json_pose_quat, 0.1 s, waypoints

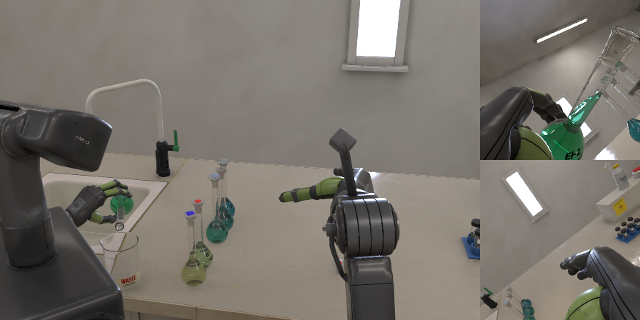R 434 -109 1281, -5 94 -34, 100 7 3, 96, tips 15 -12 123, 21 106 124, 4 106 125, -13 107 122, -28 104 102. L 311 489 1021, 87 24 -43, -44 2 -90, 51, tips 15 -14 124, 24 -79 126, 7 -82 125, -10 -43 56, -22 -42 51. Camera -63 -669 1641, 50 78 -39, 84 -54 -1
{"right": {"position": [0.434, -0.109, 1.281], "rotation": [0.413, -0.553, -0.602, -0.401], "gripper": 0.096, "thumb": [0.015, -0.012, 0.123], "index": [0.021, 0.106, 0.124], "middle": [0.004, 0.106, 0.125], "ring": [-0.013, 0.107, 0.122], "little": [-0.028, 0.104, 0.102]}, "left": {"position": [0.311, 0.489, 1.021], "rotation": [0.448, -0.634, 0.558, -0.294], "gripper": 0.051, "thumb": [0.015, -0.014, 0.124], "index": [0.024, -0.079, 0.126], "middle": [0.007, -0.082, 0.125], "ring": [-0.010, -0.043, 0.056], "little": [-0.022, -0.042, 0.051]}}

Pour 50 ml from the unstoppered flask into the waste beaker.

{"right": {"position": [0.434, -0.110, 1.281], "rotation": [0.414, -0.553, -0.602, -0.401]}, "left": {"position": [0.311, 0.489, 1.025], "rotation": [0.466, -0.622, 0.559, -0.290], "gripper": 0.036, "thumb": [0.016, -0.037, 0.120], "index": [0.023, -0.068, 0.124], "middle": [0.006, -0.070, 0.123]}}
